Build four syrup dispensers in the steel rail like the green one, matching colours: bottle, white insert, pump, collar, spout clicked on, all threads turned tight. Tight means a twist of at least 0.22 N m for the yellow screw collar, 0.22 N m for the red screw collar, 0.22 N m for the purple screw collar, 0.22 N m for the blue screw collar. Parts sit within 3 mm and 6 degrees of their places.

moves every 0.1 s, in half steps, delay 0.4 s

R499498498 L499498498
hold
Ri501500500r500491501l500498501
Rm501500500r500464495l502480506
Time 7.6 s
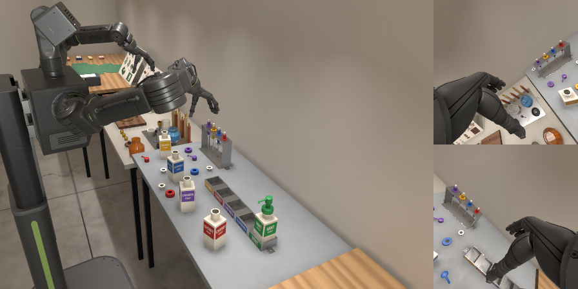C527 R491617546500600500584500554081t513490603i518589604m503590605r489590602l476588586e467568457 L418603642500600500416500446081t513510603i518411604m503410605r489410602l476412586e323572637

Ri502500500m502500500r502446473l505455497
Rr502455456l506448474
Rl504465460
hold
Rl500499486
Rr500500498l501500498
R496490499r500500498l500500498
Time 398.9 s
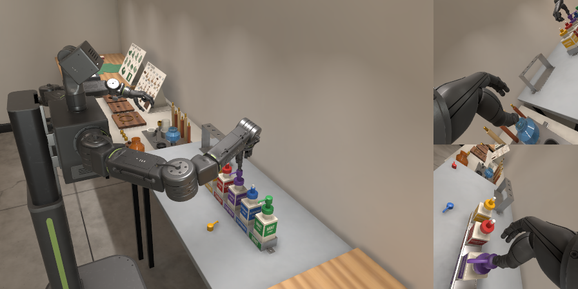C527 R527655516501600498504502600036t513515605i520563606m505563605r492534555l482532551e479627442 L417657659553585498415553504045t512489604i520432605m505432606r492466555l482467550e310633627

R495504460t499496500
R496518472t499501501i500496500m500497500
R499530487t500504500i500494500m500495500
R499532496t500505500i500494500m500495500
R498524500500502500500t500505500i500494500m500495500
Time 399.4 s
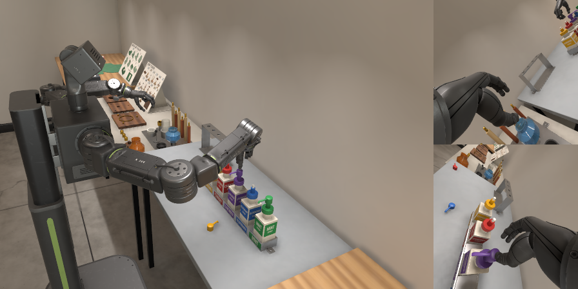C527 R527654511501600500504500600030t513520604i520563606m505563605r492534555l482532551e477626438 L417657659553585498415553504045t512489604i520432605m505432606r492466555l482467550e310633627

Rt500502500i500494500m500495500
Rt500499500i500494500m500495500
Ri500499500m500494500
Rt500503499i499497499m500499499
Rt501507499i499496499m500499499r500500499l500500499
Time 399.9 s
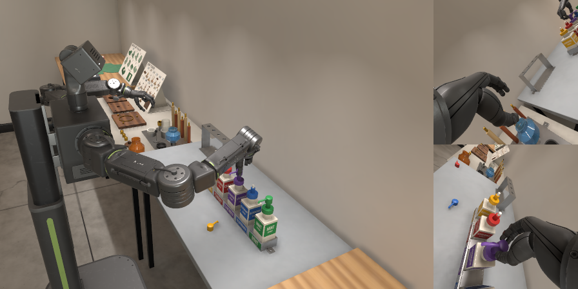C527 R527659510500600500504500600020t513523605i520555606m505556605r492534555l482532551e476627436 L417657659553585498415553504045t512489604i520432605m505432606r492466555l482467550e310633627

R500498498m500500499r500500498l500500498
R499494498
R499490498500498500500r500500498l501500498
R499488498t500505499r500501498l501501498
hold
hold
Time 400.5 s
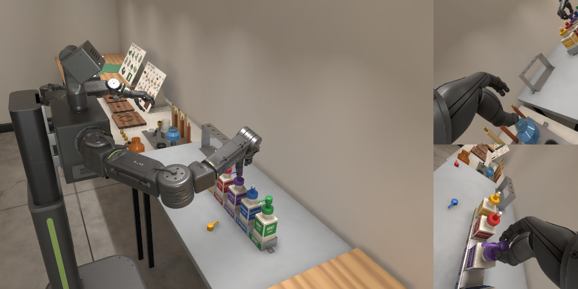C527 R527659510500600500505500600019t513523605i520554606m505554605r492534554l482533549e476627436 L417657659553585498415553504045t512489604i520432605m505432606r492466555l482467550e310633627

hold
hold
R498504500 L499482498500502500500
R498508500t501504499i500497499 L501468494500504502500
R498508500500502500500t500501500i500499500m500499500 L512470484501514504500
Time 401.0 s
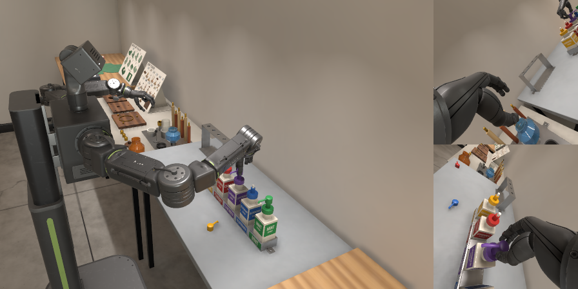C527 R527658510500600500504500600019t512523605i520554606m505554605r492535552l483534547e476627436 L417657659553585498415553504045t512489604i520432605m505432606r492466555l482467550e310633627

Rt500499500i500501500m500501500 L523484473502524509500t500498500i500503500m500502499
Rt500499500i500502500m500502500 L530500462502534511500t501492500m500504499
R499496498t500501500i499500500m500501500 L533510455503540513500t500498500i500502500m500502500
R499474496502500500500t500499500i500501500m500501500 L532516452503542515500t501491499i500504499m500504499r500500499
R496452491504502499500t500496500i500504500m500504500 L530518450505542515500t500502500i500500501m500500501r500500501
R488448472511510498500t500491499i500511499m500509500r500500501l500500501 L527520449505542514500i500499500
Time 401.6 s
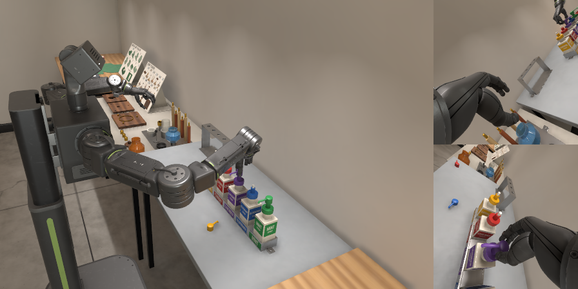C527 R527659510500600500505500600021t512521605i521554606m505555606r492535552l483534547e476628436 L420653656550587493414550512043t512489604i520433605m505433605r492466555l482467550e314631631

R481460450519518498500t500489499i500513499m500512500r500500502 L525522448507544514500m500498501r500500501
R474478430528524496500t501492500r500499502l500499502 L521522447507544512500
R470490417532528495500r500500502l500500501 L519522447509542513500
R469498413534532494500l500500501 L515524446509542513500
R467502412532532493500r500500501l500500501 L513526446509542513500
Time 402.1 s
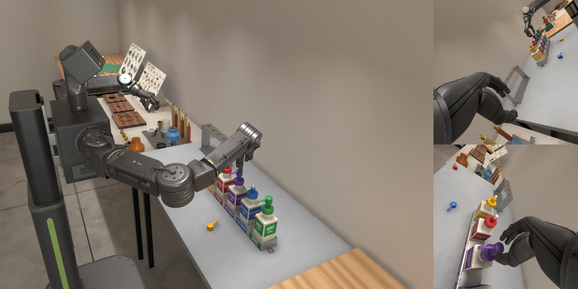C527 R526653508501600503508497600033t512516605i520561606m505561606r492535552l482534547e473626432 L426657646536591482418540540038t513485604i520435605m505435606r492467556l482467550e324629638

R467506414533532491500t500501500e387492422 L509528447510544511500
R467510414533532489500e385494431 L506530448510542511500
R467514414532532487500 L502532447512542509500
R467518416530532487500 L498532446512542509500
R470524427526528488500 L495534443513544507500
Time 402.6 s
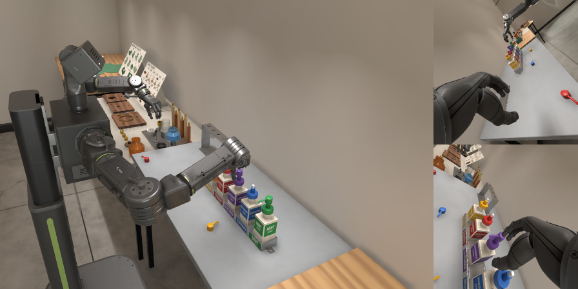C527 R520651491509596525528473592046t513510605i520569605m505568606r492534555l482533549e451626413 L429662634521596479431530566040t513487604i520434605m505434606r492467556l482467550e335627644

R477526443521522491500 L493536445513542507500
R486520466514512495500 L491538444515542506500
L488540446515542506500
L484544445516544504500
R498500500e502500499 L480548444514544503500e540496505
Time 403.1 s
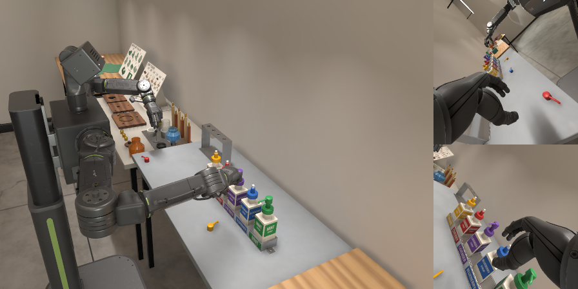C527 R514654474525587542544451575045t513511605i520569605m505568606r492534555l482533550e428626403 L429670623509598483455519587040t513487604i520434605m505434606r492467556l482467550e345626647

L475556443514542501500
L472562444514540501500
L476566453512532501500
L483564467508524500500
L490544483
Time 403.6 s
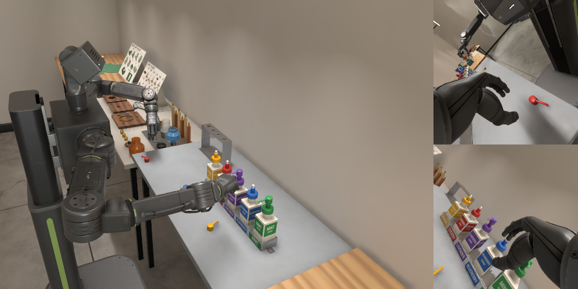C527 R514657471528585545546447571045t513511605i520569605m505568606r492534555l482533550e426627403 L426679611501600493485507599040t513487604i520434605m505434606r492467556l482467550e354626648

L494522492502506500500
hold
hold
hold
hold
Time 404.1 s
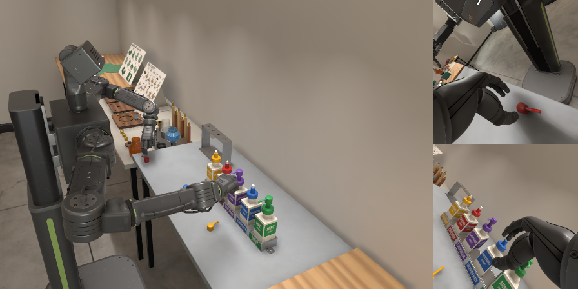C527 R514657471528585545546447572045t513511605i520569605m505568606r492534555l482533550e426627403 L423692603500600500504500600040t513487604i520434605m505434606r492467556l482467550e359629649

hold
R498498501 L498500501
L497500503
hold
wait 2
L498516500
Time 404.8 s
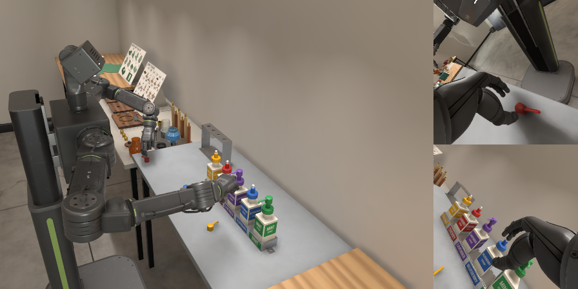C527 R514657472528585545546447572045t513511605i520569605m505568606r492534555l482533550e426627403 L422692603500600500505500600040t513487604i520434605m505434606r492467556l482467550e359629649

L498534501
L498548501
L498548501t500497500i500503500m500503499
L498540500t500495500i500505500m500506499
L498530500m500505500
L498516500t500496500i500505500m500504500e510498500
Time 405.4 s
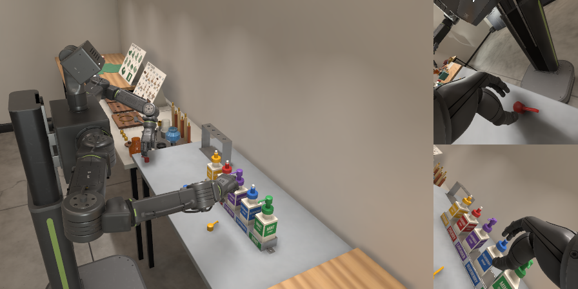C527 R514657472528585545546447572045t513511605i520569605m505568606r492534555l482533550e426627403 L422696604500600500505500600040t513487604i520434605m505434606r492467556l482467550e360630649

L498506500500502498500t500496500i500504500m500504500e508496500
Li500504500m500505500
Lt500497500i500504500m500505500
L498500500500498500500t500496500i500504500m500504500
Li500504500m500505500
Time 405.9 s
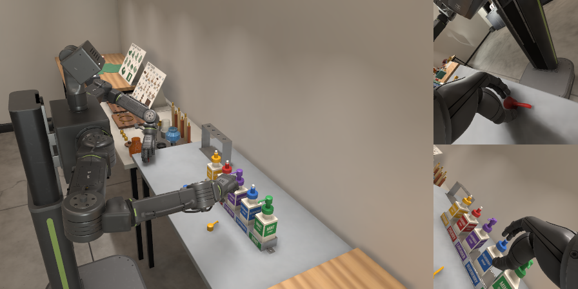C527 R514657472528585545546447572045t513511605i520569605m505568606r492534555l482533550e426627403 L422703604500600500505500600029t513482604i520440605m505440605r492467556l482467550e362632649

Lt500496500i500504500m500505500
Lt499501500i500505500m500499500
Lt500498500i500501500m500501500
Lt500493498i499501499m500503498r500500498l500500499
Lm500503499l500500498
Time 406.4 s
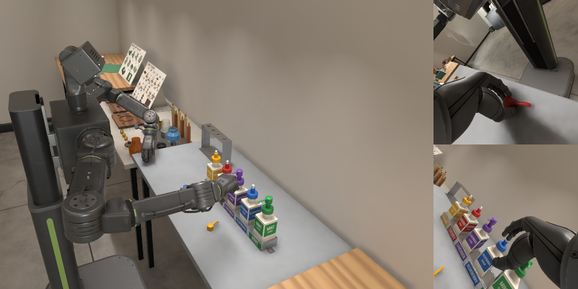C527 R514656472528585545546447572045t513511605i520569605m505568606r492534555l482533550e426627403 L422703604500600500504500600020t513478605i520445605m505446605r492467556l482467550e362632649

L498494500m500503499r500500497
L500472498t500495499i500503500l500500498
L508444494500496500500m500504499r500500498
L525420479500490500500r500499498l500499498
L543408465500482500500
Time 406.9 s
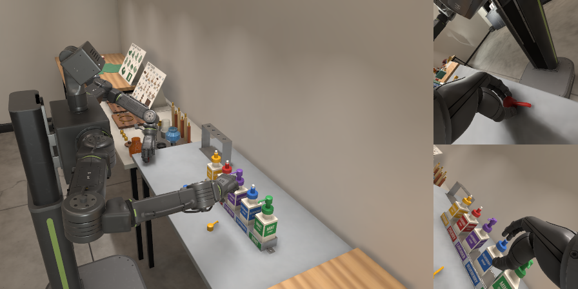C527 R514657472528585545546447572045t513511605i520569605m505568606r492534555l482533550e426627403 L422703604500600500504500600019t513477604i520446605m505446605r492467554l482467549e361632649

R498498500 L563408449500476500500
L576416440498472500500t501493499r500499499e567466495
L584428434498468500500e576464493
L587436430498466500500r500499499e581462488
L589442429500464500500r500500499l500500499e589464482
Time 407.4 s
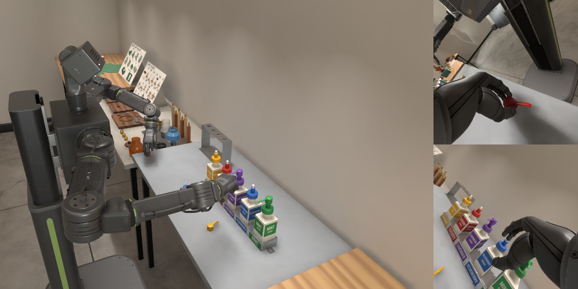C527 R513656472528585545546447572045t513511605i520569605m505568606r492534555l482533550e426627403 L427689600500600500498500600019t513478604i520446606m506447605r492466551l482466546e364627649

L591446427500464498500e592462475
L594450426499464498500e592456468
L594454424499464498500
L596456424499464498500
L596458424499462498500
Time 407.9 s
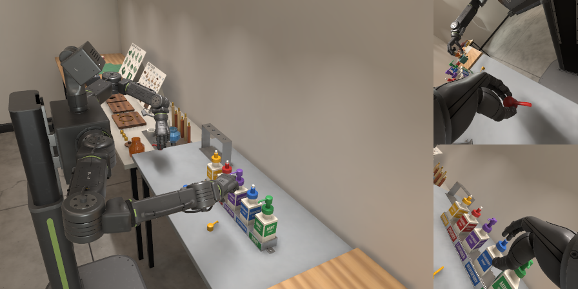C527 R514656472528585545546447572045t513511605i520569605m505568606r492534555l482533550e426627403 L446674586499600500474499597018t513477605i520446606m506447605r492465550l482466546e382619646

L598462425499462498500e589452437
L598464425500462498500e587448426
L599468423500462498500e585450418
L599468423500462498500e581454410
L599470423499462498500e577460403
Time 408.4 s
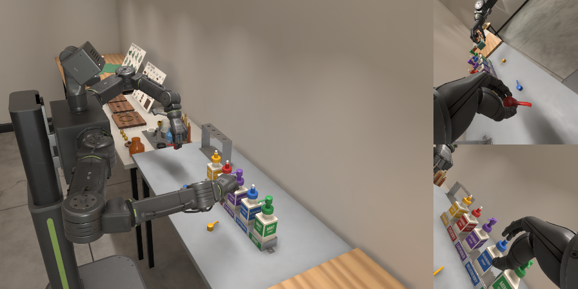C527 R514656471528585545546447572045t513511605i520569605m505568606r492534555l482533550e426627403 L467665569499600500449500586018t513477605i520446606m506447605r492465550l482466545e402609636

L599472423499462498500
L601474423501460496500
L601476423501460496500
L601480423501460496500
L598484425500462498500e561530383
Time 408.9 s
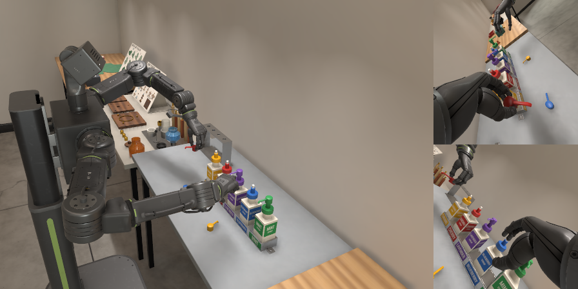C527 R514657471528585545546447572045t513511605i520569605m505568606r492534555l482533550e426627403 L488658552499600500428499569018t513477605i520446606m506447605r492465550l482466545e419600616

L585494436500468498500e554548396
L567502450500474498500e541554415
L540506470
L517504488501492496500
hold
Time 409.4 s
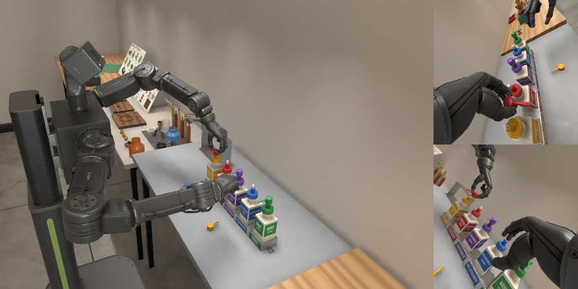C527 R514656471528585545546447572045t513511605i520569605m505568606r492534555l482533550e426627403 L510653536499600500411499546018t513477605i520446606m506447605r492465550l482466545e433602592

L497500503500498498500
hold
L498500501
hold
L496500499498506500500
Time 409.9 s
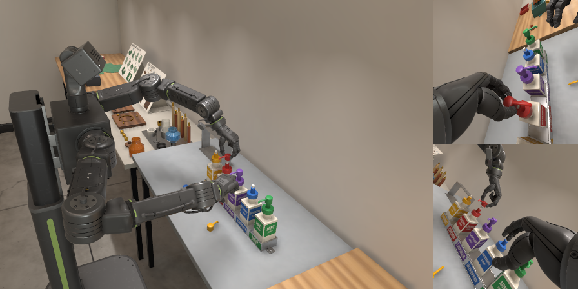C527 R514656471528585545546447572045t513511605i520569605m505568606r492534555l482533550e426627403 L517654530500600500407500538018t513477605i520446606m506447605r492465550l482466545e436606585

L496500499498510501500e503520505
L496506501
L496512501e505528505
L498512501500502500500t499493498i499503499e506524501
L498508501e506524501
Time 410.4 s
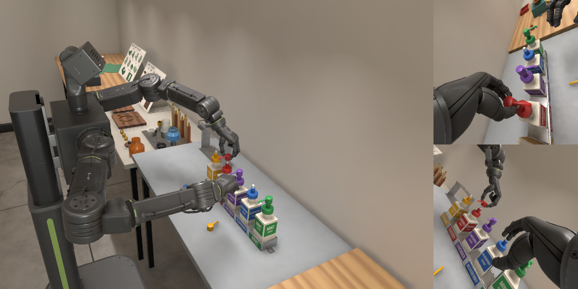C527 R514656471528585545546447572045t513511605i520569605m505568606r492534555l482533550e426627403 L517654530500600500408500540018t513477605i520446606m506447605r492465550l482466545e436607586

L500504502e504520499
L500506502e502520500
L500510502e505522497
L498514501t500495499i500502499m500503499e502518500
L498510501t500498500i500501500m500501500e502518500
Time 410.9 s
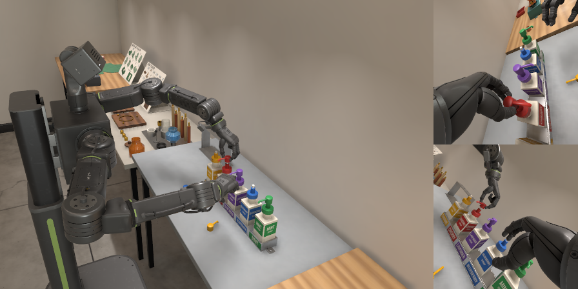C527 R514656471528585545546447572045t513511605i520569605m505568606r492534555l482533550e426627403 L517657530499600499409499542018t513477604i520446605m506447606r492465550l482466545e437612587

L498506501500502500500t500501500i500499500m500499500e500512500
Lt500501500i500498500m500498500e500512498
L498500501500500500500t500502500i500498500m500498500
Lt500502500i500497500m500497500
L498496501t500506500i500494500m500493500r500500501l500500501e503512497
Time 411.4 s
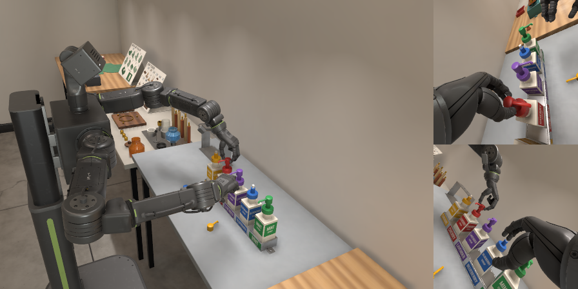C527 R514656471528585545546447572045t513511605i520569605m505568606r492534555l482533550e426627403 L517659530499600499409499542020t513478605i520446606m506446606r492465550l482466545e437615587

L496486501t500506500i500493500m500493500r500501502
L496474499t500504500i500495500r500502503
L503468497t500501500l500500501
L510470492500500498500t500499500r500501502l500500501
L519480488r500499503l501501503
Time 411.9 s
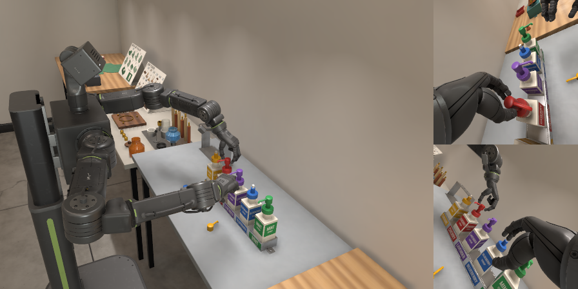C527 R514657471528585545546447572045t513511605i520569605m505568606r492534555l482533550e426627403 L517658530499600499409499542031t512484605i520440605m506439606r492465551l481466546e438617587

L524490485l501501503
L519496488l501501503
hold
hold
hold
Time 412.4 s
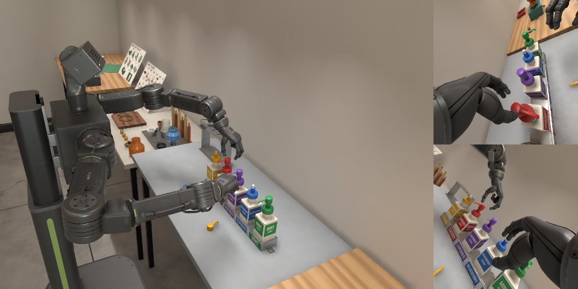C527 R514656471528585545546447572045t513511605i520569605m505568606r492534555l482533550e426627403 L521654528499600500409500542034t512484605i520437605m506437606r492466555l482467549e438616582

hold
hold
hold
L479498501500500498500
L461498501
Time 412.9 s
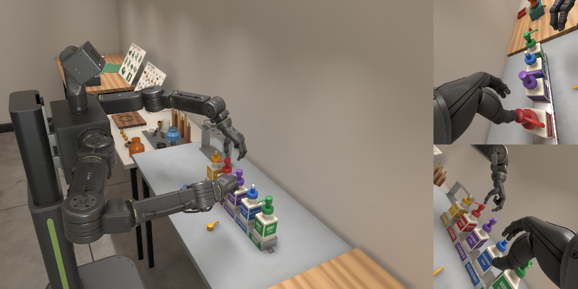C527 R514656471528585545546447572045t513511605i520569605m505568606r492534555l482533550e426627403 L522654528500600500409500542034t512484605i520437605m506437606r492466555l482467550e439616579

L446502502
L444506503
L458518502
L477526501
L495522497
L502512492e506502483
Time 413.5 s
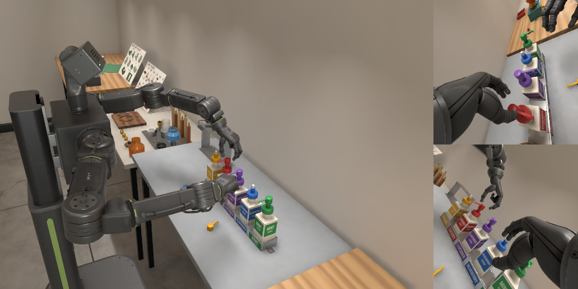C527 R514656472528585545546447572045t513511605i520569605m505568606r492534555l482533550e426627403 L515654528501600500409501542034t512484605i520437605m506437606r492466555l482467550e437614588

L502502490
L502498490
L500498492
L499496496
L496484501
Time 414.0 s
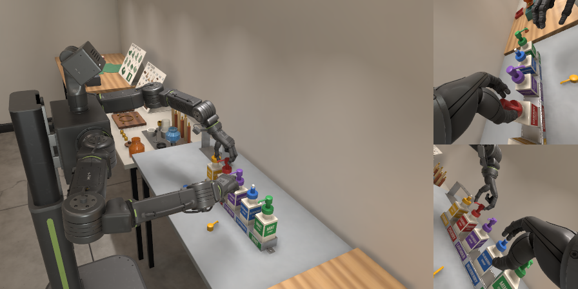C527 R514657471528585545546447572045t513511605i520569605m505568606r492534555l482533550e426627403 L513658527500600500409500542034t512484605i520437605m506437606r492466555l482467550e437615589

L499472506
L512472509
L531480509
L544490506
L544494504
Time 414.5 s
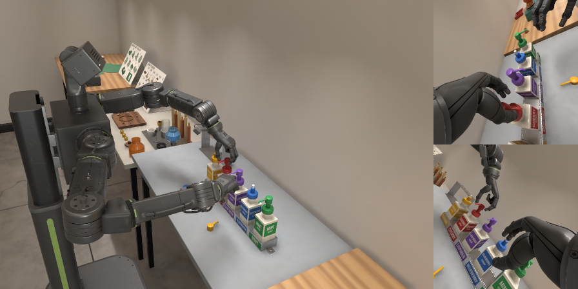C527 R514657471528585545546447572045t513511605i520569605m505568606r492534555l482533550e426627403 L514656526500600500409500542034t512484605i520437605m506437606r492466555l482467550e437614588

L528496503
hold
L500498502
hold
hold
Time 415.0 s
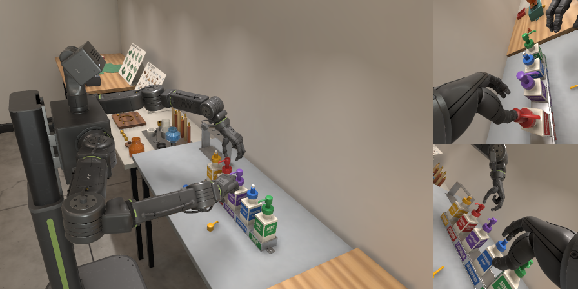C527 R514657471528585545546447572045t513511605i520569605m505568606r492534555l482533550e426627403 L522653527500600500409500542034t512484605i520437605m506437606r492466555l482467550e439616579

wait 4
L496498501
hold
L496498501
hold
hold
L476498498
